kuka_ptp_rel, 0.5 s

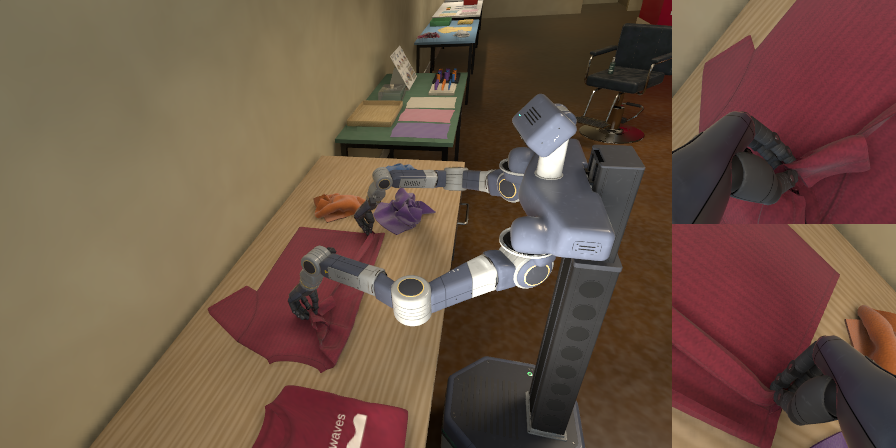R joints 40 73 -73 71 58 -79 27, 601 -239 853, -26 1 -97, 97 1 -26, 0, tips 14 45 122, 22 53 126, 2 48 124, -12 47 122, -28 49 109. L joints 30 86 -88 48 83 -66 6, 666 242 859, -25 4 -97, -95 19 25, 0, tips 17 -39 124, 22 -54 126, 4 -53 124, -13 -48 121, -28 -50 109. Torso joints 500. Base. Camera 216 1125 1801, 30 -79 -54, -95 -30 -9

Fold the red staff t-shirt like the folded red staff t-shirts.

R: PTP_REL {A1 -0.53, A2 -0.09, A3 -0.24, A4 -0.77, A5 -0.16, A6 -0.02, A7 -0.17}
R: SET_thumb({thumb_x -0.3, thumb_y -0.5, thumb_z 1.0})
L: PTP_REL {A1 -0.96, A2 -0.74, A3 0.25, A4 -2.02, A5 0.19, A6 0.22, A7 -1.93}
